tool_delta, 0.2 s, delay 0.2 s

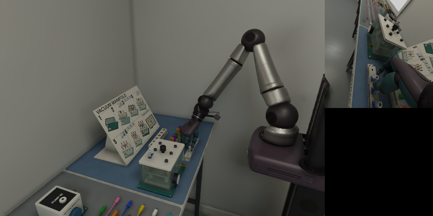R 131 595 910, 0 100 0, -79 0 -61, 11, tips 15 28 124, 15 65 125, 6 44 74, -10 40 66, -22 39 59. Base. Camera 643, 0 39 92, 100 1 0

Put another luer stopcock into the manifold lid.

R500501501500500500499t500502500i500498500m500500500r500500499l500500500 B500500500
